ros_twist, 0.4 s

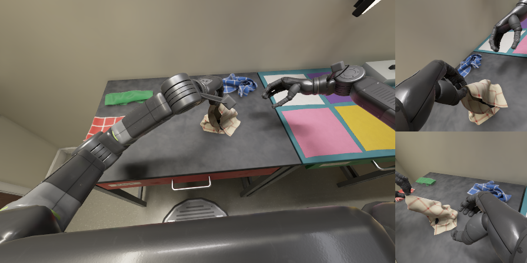R 464 -327 993, -24 73 -64, 95 31 0, 47, tips 15 16 124, 21 77 125, 4 78 126, -12 78 121, -27 80 109. L 438 -111 1032, 19 -29 -94, -84 44 -31, 0, tips 16 -42 122, 21 -57 125, 4 -57 125, -13 -52 122, -28 -54 110. Base. Head -5 56. Camera 70 -9 1411, 54 -5 -84, -9 -100 0

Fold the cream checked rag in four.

right_twist: {linear: {x: -0.002, y: 0.012, z: -0.002}, angular: {x: 0.02, y: 0.00, z: 0.00}}
right_gripper: {position: 0.046}
right_thumb: {thumb_x: 0.000, thumb_y: 0.000, thumb_z: 0.000}
right_index: {index_x: 0.000, index_y: 0.000, index_z: 0.000}
right_middle: {middle_x: 0.000, middle_y: 0.000, middle_z: 0.000}
right_ring: {ring_x: 0.000, ring_y: 0.000, ring_z: 0.000}
right_little: {little_x: 0.000, little_y: 0.000, little_z: 0.000}
left_twist: {linear: {x: 0.019, y: 0.001, z: 0.115}, angular: {x: -0.14, y: -0.13, z: -0.07}}
left_gripper: {position: 0.000}
left_thumb: {thumb_x: 0.000, thumb_y: 0.000, thumb_z: 0.000}
left_index: {index_x: 0.000, index_y: 0.000, index_z: 0.000}
left_middle: {middle_x: 0.000, middle_y: 0.000, middle_z: 0.000}
left_ring: {ring_x: 0.000, ring_y: 0.000, ring_z: 0.000}
left_little: {little_x: 0.000, little_y: 0.000, little_z: 0.000}
cmd_vel: {linear: {x: 0.000, y: 0.000}, angular: {z: 0.000}}
head: {pan: 0.00, tilt: 0.00}
